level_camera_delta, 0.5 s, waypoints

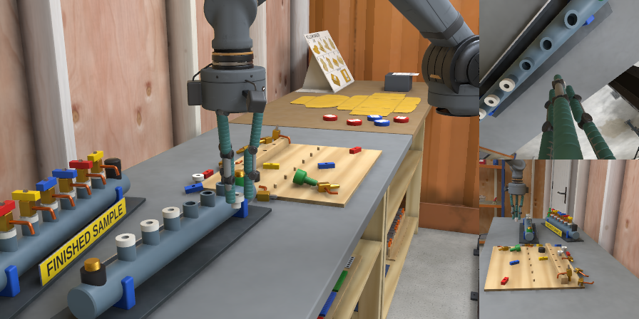R -13 289 855, 0 100 -1, 43 1 90, 24. Base. Camera 397, -1 27 96, 100 2 0

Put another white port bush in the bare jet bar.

R425488513501502500476 B500501500
